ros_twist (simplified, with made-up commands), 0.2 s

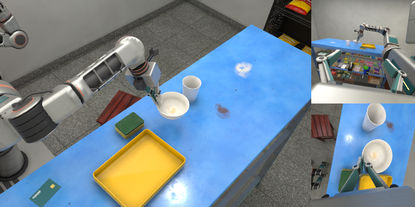R 504 -620 102, 32 -21 -92, 38 -86 33, 3. L 326 96 236, 12 -99 -7, -99 -11 -10, 144. Camera -57 -1118 933, 49 44 -75, 71 -70 5

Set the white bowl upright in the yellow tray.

right_twist: {linear: {x: -0.015, y: -0.008, z: 0.001}, angular: {x: -0.02, y: -0.01, z: -0.02}}
right_gripper: {position: 0.000}
left_twist: {linear: {x: 0.000, y: 0.000, z: 0.000}, angular: {x: 0.00, y: 0.00, z: 0.00}}
left_gripper: {position: 0.144}
